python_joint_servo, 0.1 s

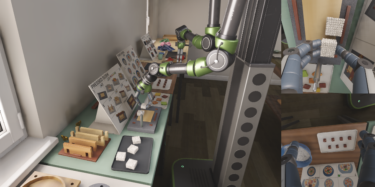R joints 64 -15 116 -24 -68 -142, 195 -543 1009, 0 0 -100, 16 99 0, 126, tips 0 -75 146, 12 74 147, -12 74 147. L joints -33 -1 79 -23 -42 -144, 449 19 868, 0 0 -100, 99 -15 0, 27, tips 0 23 145, 12 -21 146, -12 -22 146. Torso joints 838. Base. Camera 383 1096 1428, 7 -91 -41, -100 -8 0
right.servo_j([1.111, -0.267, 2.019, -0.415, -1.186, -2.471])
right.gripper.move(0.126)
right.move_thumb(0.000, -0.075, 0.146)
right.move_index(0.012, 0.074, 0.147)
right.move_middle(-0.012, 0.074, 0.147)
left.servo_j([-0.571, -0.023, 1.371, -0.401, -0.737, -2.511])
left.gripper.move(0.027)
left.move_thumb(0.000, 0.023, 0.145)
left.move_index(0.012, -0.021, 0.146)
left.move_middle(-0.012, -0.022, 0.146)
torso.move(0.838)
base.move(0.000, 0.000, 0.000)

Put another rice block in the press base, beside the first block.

left.servo_j([-0.571, -0.023, 1.365, -0.401, -0.730, -2.510])
left.gripper.move(0.012)
left.move_thumb(0.000, 0.016, 0.143)
left.move_index(0.012, -0.016, 0.145)
left.move_middle(-0.012, -0.017, 0.145)
